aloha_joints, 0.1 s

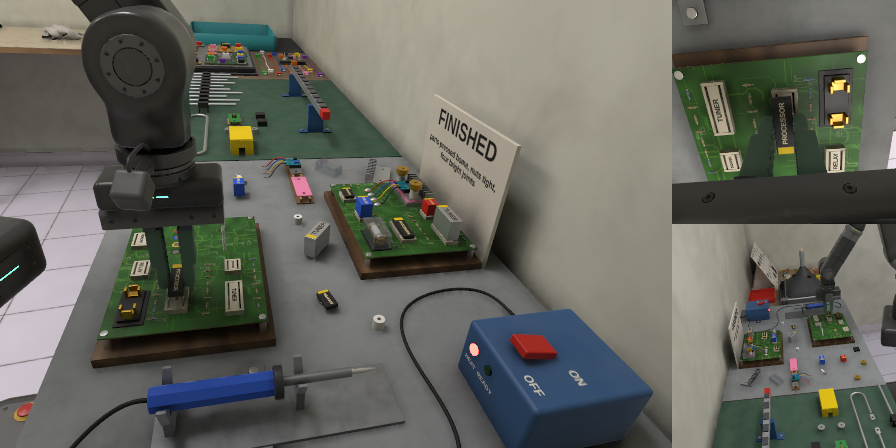R joints -15 33 114 0 33 -94, 415 26 64, 0 0 -100, -94 -34 0, 15. Torso joints 428. Base. Camera 613 -329 361, -7 86 -51, 99 12 7
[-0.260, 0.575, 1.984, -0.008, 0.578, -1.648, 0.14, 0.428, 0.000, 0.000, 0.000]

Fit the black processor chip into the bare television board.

[-0.262, 0.607, 1.998, -0.008, 0.534, -1.644, 0.00, 0.428, 0.000, 0.000, 0.000]
